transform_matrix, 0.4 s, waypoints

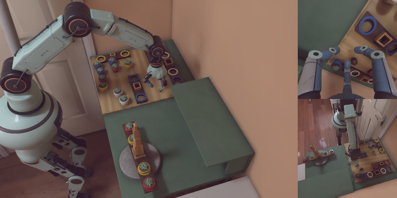R 581 62 98, 2 1 -100, -25 97 0, 42, tips 0 -30 146, 25 14 146, -25 14 146. Base. Camera 473 -899 1130, 4 65 -76, 99 -11 -4
matrix: -0.967 -0.254 0.024 0.581 -0.254 0.967 0.010 0.062 -0.026 0.003 -1.000 0.098; gripper: 0.042; thumb: 0.000 -0.030 0.146; index: 0.025 0.014 0.146; middle: -0.025 0.014 0.146
base: 0.000 0.000 0.000

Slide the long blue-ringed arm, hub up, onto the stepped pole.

matrix: -0.773 -0.633 0.048 0.675 -0.633 0.774 0.019 0.186 -0.050 -0.016 -0.999 0.071; thumb: 0.000 -0.029 0.146; middle: -0.026 0.014 0.146
